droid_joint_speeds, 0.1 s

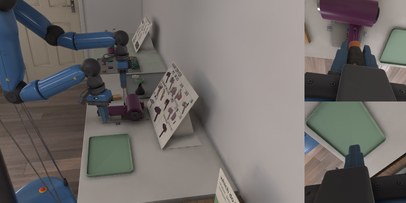R joints 33 -10 126 -1 -105 -70, 341 -391 186, 14 -11 -98, 58 -80 17, 0. L joints -41 45 52 0 -96 15, 539 -178 212, 0 -1 -100, -43 -90 1, 30. Torso joints 843. Base. Camera -22 -1294 802, 48 73 -49, 84 -55 1

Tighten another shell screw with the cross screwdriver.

[0.00, 0.00, 0.00, 0.00, 0.00, 0.00, 1.00, 0.02, -0.03, 0.04, 0.01, 0.01, 2.18, 1.00, 0.000, 0.000, 0.000, 0.00]
